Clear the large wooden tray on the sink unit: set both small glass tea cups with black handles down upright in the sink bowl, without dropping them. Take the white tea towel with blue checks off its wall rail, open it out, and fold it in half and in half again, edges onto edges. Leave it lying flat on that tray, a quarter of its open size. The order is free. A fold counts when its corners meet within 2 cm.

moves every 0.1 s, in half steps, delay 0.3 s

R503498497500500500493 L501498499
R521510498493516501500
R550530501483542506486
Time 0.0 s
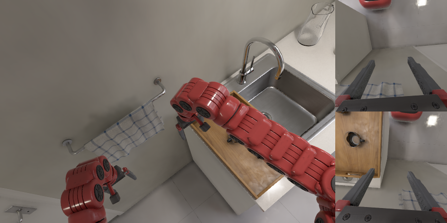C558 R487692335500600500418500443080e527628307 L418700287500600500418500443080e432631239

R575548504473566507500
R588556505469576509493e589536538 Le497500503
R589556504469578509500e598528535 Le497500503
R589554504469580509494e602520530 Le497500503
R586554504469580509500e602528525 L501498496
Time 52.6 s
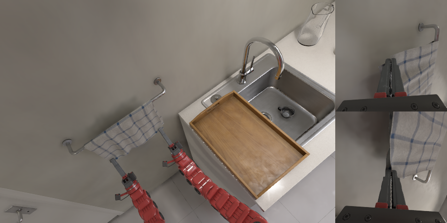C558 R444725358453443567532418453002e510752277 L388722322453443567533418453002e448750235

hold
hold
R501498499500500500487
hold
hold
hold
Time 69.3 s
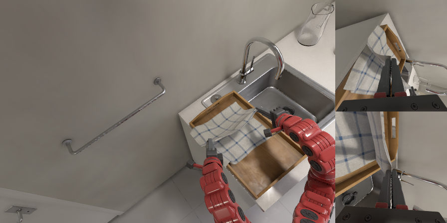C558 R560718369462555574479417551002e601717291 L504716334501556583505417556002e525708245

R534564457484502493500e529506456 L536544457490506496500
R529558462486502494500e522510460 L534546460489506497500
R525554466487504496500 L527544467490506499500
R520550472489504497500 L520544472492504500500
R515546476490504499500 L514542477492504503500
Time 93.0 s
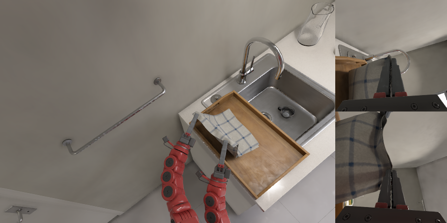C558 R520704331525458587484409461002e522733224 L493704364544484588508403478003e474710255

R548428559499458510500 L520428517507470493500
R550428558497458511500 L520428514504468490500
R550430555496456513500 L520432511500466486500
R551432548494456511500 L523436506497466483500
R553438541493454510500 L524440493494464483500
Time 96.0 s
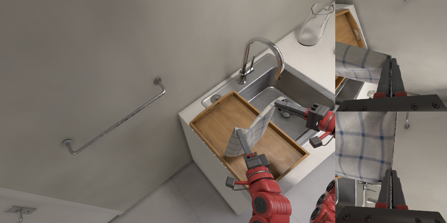C558 R562668346430527567485404523002e614695282 L528668322484521597478404517003e509691243

hold
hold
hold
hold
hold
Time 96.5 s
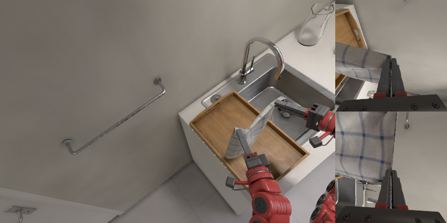C558 R562668346430526567485404523002e614695282 L527668322484520597478404517003e509691243

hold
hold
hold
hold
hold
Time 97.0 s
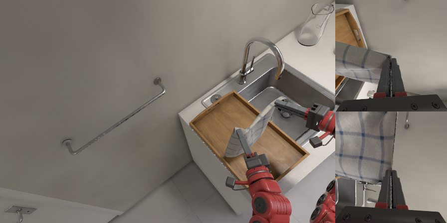C558 R562668346430526567485404523002e614695282 L528668322484520597478404517003e509691243

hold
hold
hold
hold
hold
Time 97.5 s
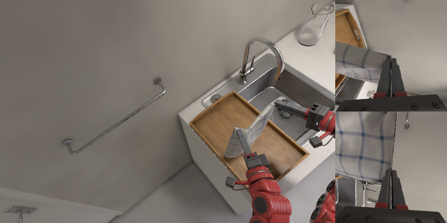C558 R562668346430526567485404523002e614695282 L528668322484520597478404517003e509691243

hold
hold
R501496499 L497498494
R503496500e510496496 L496498493
R506496500e516494493 L494496492
R507498501e517494491 L493496490
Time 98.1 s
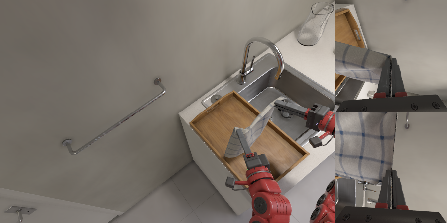C558 R562668346430526567485404523002e614695282 L528668322484520597478404517003e509691243

R509498503e514496494 L490498490
R499498496e496502501 L500498497
hold
hold
hold
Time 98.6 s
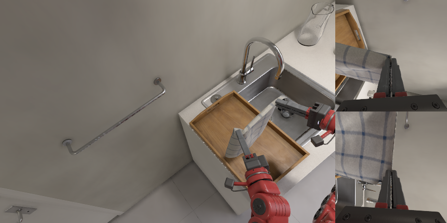C558 R563668347430526566485404522002e616694281 L527668321485520597479404517003e508691243

hold
hold
hold
hold
hold
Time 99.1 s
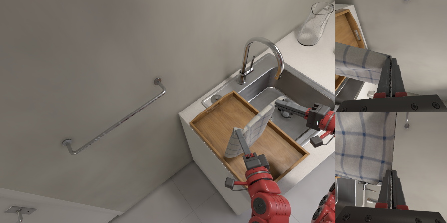C558 R562668346430526567485404523002e615694281 L527668322485520597478404517003e509691243

hold
R494514506497498500500e503504500 L493512504497500500500
R486530514494496500500e501510499 L489528514
R480540523492496500500e494512506 L482538524496500501500
R476538527492496500500 L478540528496500501500
R472532531494496500500 L472538534494498500500
R469530537496496499500 L469534540493496499500
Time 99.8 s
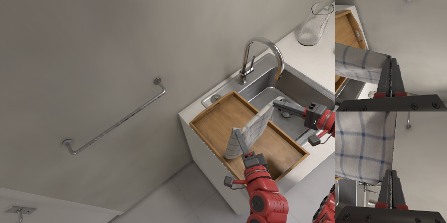C558 R561671348429528565485404525002e615695281 L526671324484522596479404518003e508692243

R466528545496496499500 L468528544494496497500
R464524548496496499500 L465524547494496497500
R462526550497496497500 L459528550493496496500
R461528551497496497500 L459530553493496496500
R458538554494498497500 L458540554490496496500
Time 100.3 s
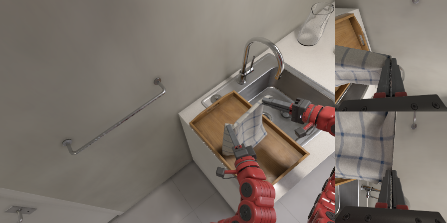C558 R555679357427531561484405528002e611698286 L520679332483526595478405522003e505695245

R458548557493500496500 L457548558490496496500
R455558560493500496500 L455556560489496494500
R457564561493502496500 L454564561489496494500
R455566563493502496500 L454568561489496494500
R455570563493504496500 L454570561489496494500
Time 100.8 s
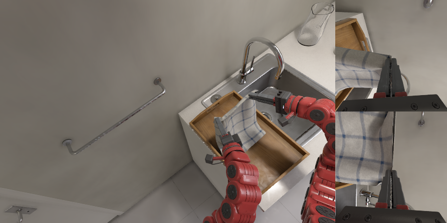C558 R546688369426534557481407531002e602699295 L511688345480533592474407527003e503696250

R454570561493506496500 L452570563489496494500
R452570563494510494500 L452570563489496494500
R454568564497510494500 L454570561490496496500
R457564558499510493500 L457566558491496494500
R471544541 L471544538
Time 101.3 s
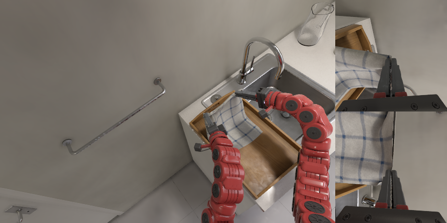C558 R536703384427539556479409537002e591701302 L501702360479541589470411534003e502697256

R485520518500506497500 L486522517
L496502501
hold
hold
hold
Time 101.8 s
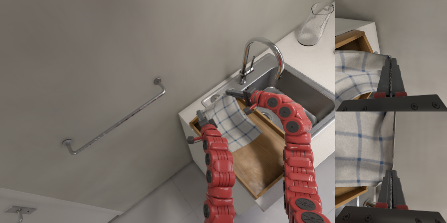C558 R529714394431543559478411539002e580703307 L494713369478546586467414538003e505695262

R499498499
hold
R497496497 L497496497
hold
hold
hold
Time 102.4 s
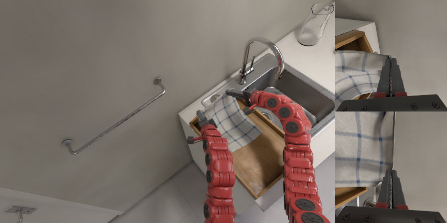C558 R529714394432542559479411539002e580704307 L494714369478546586467414538003e505695262

R518464470500494503500 L517466472499500507500
R535432445500488503500 L535436445497498511500
R550410426500484503500 L550412426499498513500
R553408420500482503500 L552408422500498511500
R553414423499484501500 L552416425501500510500
R549420428500484500500 L549422430504500507500
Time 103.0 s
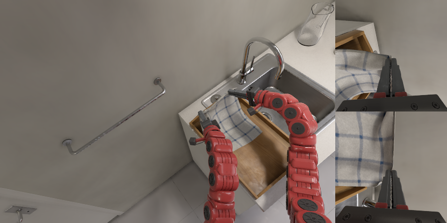C558 R532707389429542557478410538002e583703306 L497707364476546585470413539003e505695260

R546426430501486496500 L546426433504500504500
R543432433503486494500 L543430436506502503500
R538440442503488494500 L538438445504502501500
R529446453506490494500 L529448456504502501500
R515458473 L517460474504502499500
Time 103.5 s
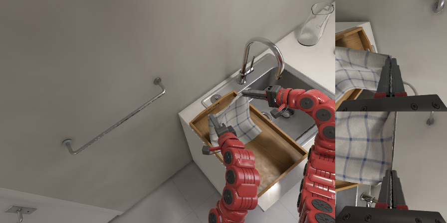C558 R542691375424541551475410535002e597695303 L507692350473543586475410536003e508692255

R503470491 L504472493
R489482511501500501500 L489484511503500497500
R480492523501502504500 L482492524
R476496530501502507500 L476496530
R476498530501504507500 L476496530503500497500
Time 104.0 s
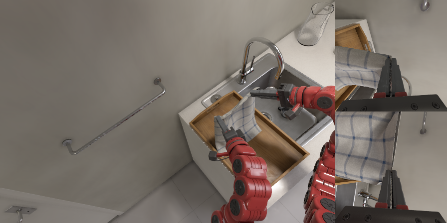C558 R548681367423542547470410531002e604688302 L513681343475540588476409534003e510689253

R483498520 L483494520
hold
hold
hold
hold
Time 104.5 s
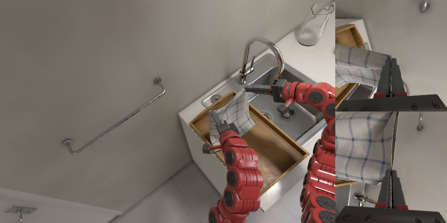C558 R543681374422539549474409531002e600688305 L508681349475539589474409533003e509687256

hold
hold
R500496494 L500496494
hold
hold
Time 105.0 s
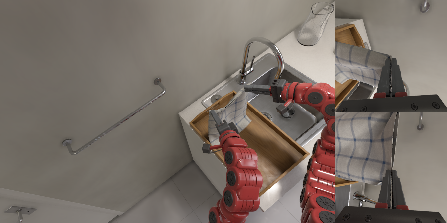C558 R543681374422539549474409531002e600689305 L508681349475539589474409533003e509687256

L500498497
hold
hold
hold
hold
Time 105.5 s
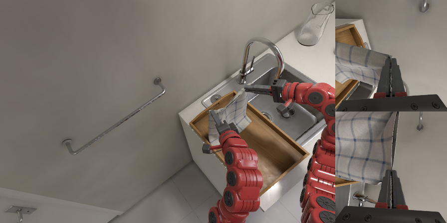C558 R543680373422539549474409531002e600689305 L508681349475539589474409533003e509687256

hold
hold
hold
R490516510499502501500 L490514510497500500500
R482534524497504503500 L482532521494500497500
R473548536496506501500 L473548533493500496500
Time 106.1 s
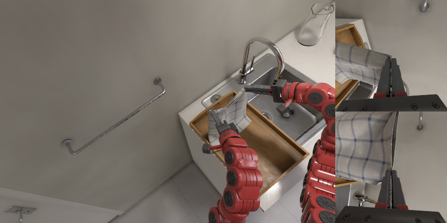C558 R543681373422539549474409531002e600689305 L508681349475539589474409533003e509687256

R471550538496506501500 L473552536494500494500
R471550538496508501500 L471552538494500494500
R469550540497508500500 L469552540496500493500
R468550541497510500500 L468552541496500493500
R466550545499510499500 L465554544497500494500
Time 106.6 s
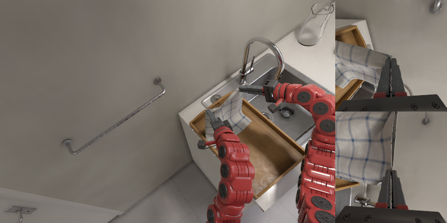C558 R539689380423539550476409534002e595692306 L504689356476543587472411536003e507689258

R466552545500510494500 L465552544497500494500
R466550545503510494500 L465552544
R466548545504510493500 L468550541500498494500
R468546538504510493500 L469548537499498496500
R478528526 L479532524
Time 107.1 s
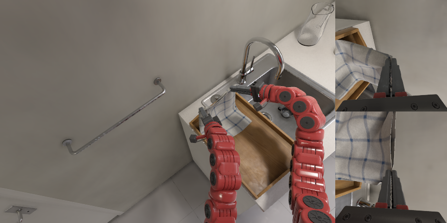C558 R532701390426541554478410537002e586697309 L497701366478547585468414539003e506690262

R489512511 Le506488511
hold
hold
hold
hold
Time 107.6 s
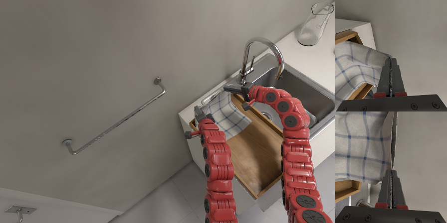C558 R527709397430542558476410537002e578699311 L492709373478548585466415539003e506690266

hold
R499494499 L497498497
L496498499
hold
hold
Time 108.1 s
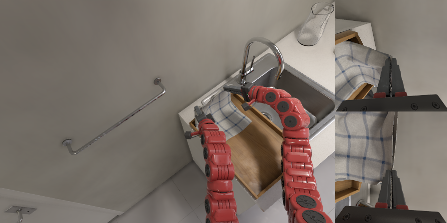C558 R527709397430542558476410537002e578699311 L492709373478548585466415539003e506689266

hold
hold
R518512476499496493500 L515512479493500501500
R538528453497492486500 L531528460486500506500
R552542436496488479500 L543542445480500509500
R555546430494486477500 L548544443480500509500
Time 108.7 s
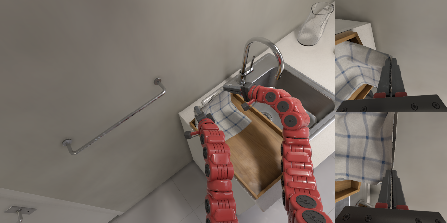C558 R527709397430542558476410537002e578699311 L492709373478548585466415539003e506689266

R553552435493486479500 L548550443477500509500
R549556439493488479500 L545554446479500507500
R545556446493490482500 L542556449480500506500
R539556449491492483500 L539556452482502504500
R535558453491494486500 L534556455483502503500
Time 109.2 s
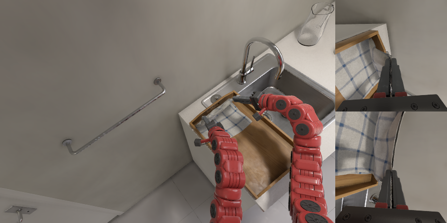C558 R536718386433553552462415537002e586703305 L500718363475557578470419550003e510694262

R532558459490496487500 L529554459484502502500
R529556462491498489500 L528556463486500500500
R525550466490498490500 L525552466489500500500
R517534474 L518536476492500500500
R508516486
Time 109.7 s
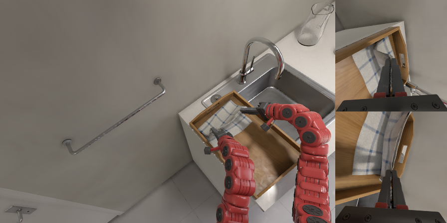C558 R546732375437564545450423540002e591707299 L509732353474567570473426561003e515699258

hold
hold
hold
hold
hold
L500496497
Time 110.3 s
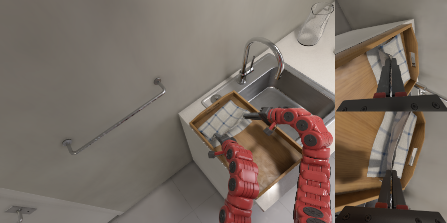C558 R549738371439567542447426542002e592710296 L512738349474570566473429565003e517702257

L503496497
hold
hold
L500496497
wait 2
R485472513506500503500 L483468511503500503500
R468446527510500507500 L468438527506500506500
R455428540514500508500 L456416538509500508500
R451424544516500510500 L452418543509500508500
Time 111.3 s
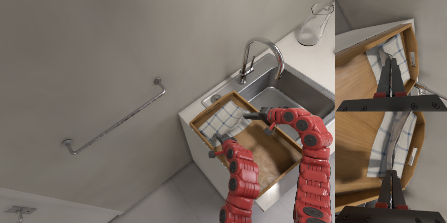C558 R548738371439567542447426542002e592710296 L512738349474570567473429565003e517702257

R451426547514500511500 L452424546509502508500
R451430550516502513500 L449428551511502508500e497444528
R451438553516504513500 L448440555513504507500
R451442555514506511500 L447452563514506506500
R454452553513508510500 L447468563516508504500
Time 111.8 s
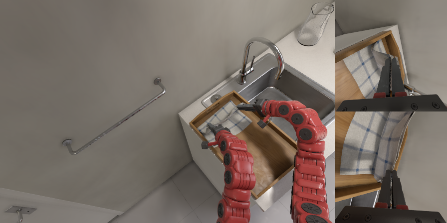C558 R540725380435560547452420535002e588705302 L504723357471565570477424561003e516693262

R454462550511508508500 L448484561517510503500
R462478541509508508500 L454506553516510501500
R466490534507508507500 L462518547516508498500
R473496527506508506500 L469532543514508497500
R476504521503506503500 L472540534511508497500
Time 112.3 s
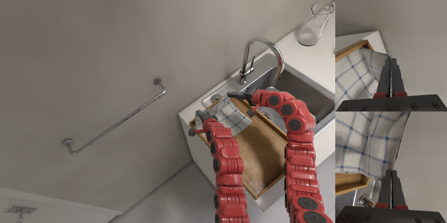C558 R529714392432550555460413529002e580700309 L492715371471557577483418555003e513683269

R485504513 L482526521508506497500
L493514507
L499502499
hold
hold
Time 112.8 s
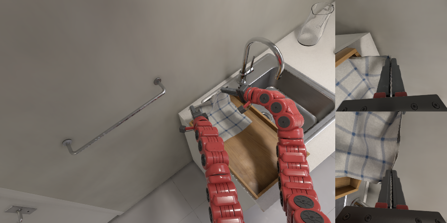C558 R524714398433546559464411529002e574700311 L486720380476550583484414548003e507681274

hold
hold
R493492504501502501500 L499496496
R487488513503504503500 L499496496503500500500
R485486518504506504500 L497494494504500501500
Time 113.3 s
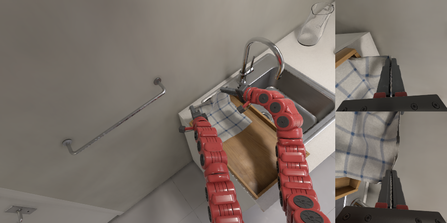C558 R523714398433546559465411529002e574700311 L485721381477550584484413547003e507681274

R483488520506506503500
R483486520506506503500 L497494494504502501500
R483486520504506501500 L497496494504502501500
R483486520503506503500 L497496494506500503500
R483488517503506503500
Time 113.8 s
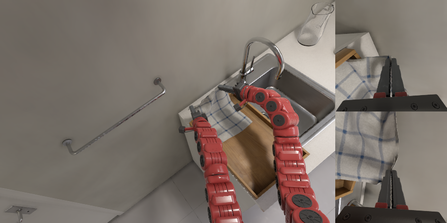C558 R521713402434543562467410528002e571700312 L485721381477548585485412546003e507682274

R489492511 L499494496
hold
hold
hold
hold
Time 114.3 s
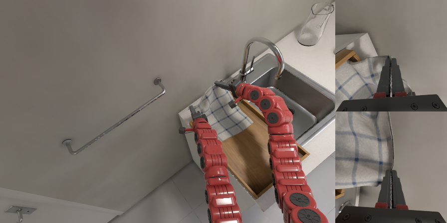C558 R517711406436541565470409527002e568698314 L485721381477546586486411544003e507684272

hold
hold
L497498494e500490503
Le500490503
L499496493
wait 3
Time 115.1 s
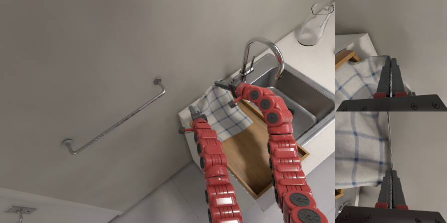C558 R517711407436541565470409527002e567698314 L485721381476546586486411544003e507684273

R500486497 L500492497
R499476496 L500488497
R499468496 L501486499
R499470496 L503486497
R499478496
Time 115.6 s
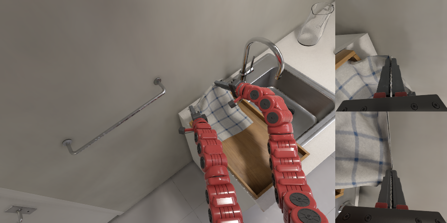C558 R517710407436541565470409527002e567698314 L485721381476546586486411544003e507683272

L500492494
hold
hold
R500496497
hold
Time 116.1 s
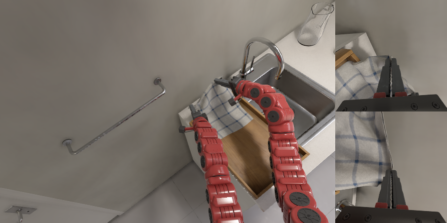C558 R517706406436541565470409527002e567695315 L485719381476546586486411544003e507682273

R507484487501498501500 L504480487497498503500
R518462470501494504500 L513448470496494507500
R531444455500492506500 L522420455494490511500
R538432445499490507500 L527402447496488513500
R541434442499488507500 L529404445497488511500
R541436442500488506500 L529406445500488508500
R542440440499488504500 L531412443503488508500
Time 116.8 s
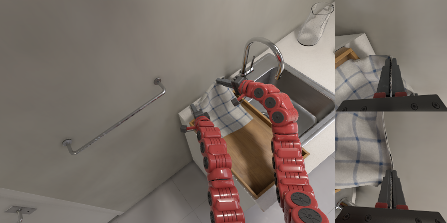C558 R520701403434540564470408526002e571695314 L487712378473547584488412545003e510683270

R542440437500490503500 L535416439504490507500
R542440435500490503500 L538420436507492504500
R543442433501492501500e561478481 L539424432509494503500
R545444432501492501500e561478481 L539430432513496501500
R545448432 L541434433514498500500
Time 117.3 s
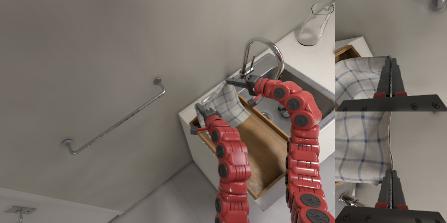C558 R529688391428538559472407525002e583692311 L495693367464545582491411544003e515683264

R545450432 L543436433516500498500
R545452432499496501500 L543444433516502498500
R543456430 L541450433516504496500
R543460433497498503500 L541454433516506496500
R542464435 L539462435517506494500
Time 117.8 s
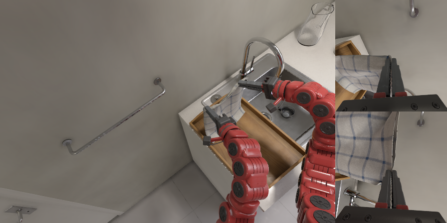C558 R538678378426537556471407523002e595688305 L503680354462538584491408537003e517685258

R542472435496500501500 L539470438516506493500
R542480437494500500500 L539478440514508491500e493516473
R541486439492502500500e555486464 L539486440511508491500
R538488439492502500500e558480459 L538492442510510490500
R538492439492502500500e560480450 L539490440508510489500
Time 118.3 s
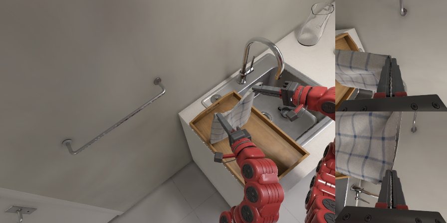C558 R547670365426537556472407524002e606685299 L513670340466528590489404526003e517688251

R539492438492502500500e556480449 L536494440508512489500e503510483
R541492439492504500500e553480446 L538494442508512489500e503518472
R532494450492504500500e541482456 L531494452507510490500e504514479
R517496469 L517494469e501508484
L504498487501502496500
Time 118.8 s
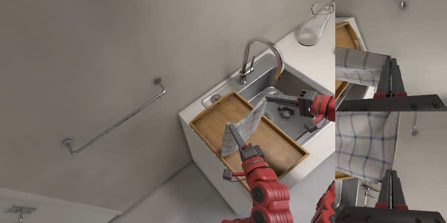C558 R557668351427541555472409531002e618681290 L523668326476523594484403519003e516692245

R501498496
hold
L499496496
hold
hold
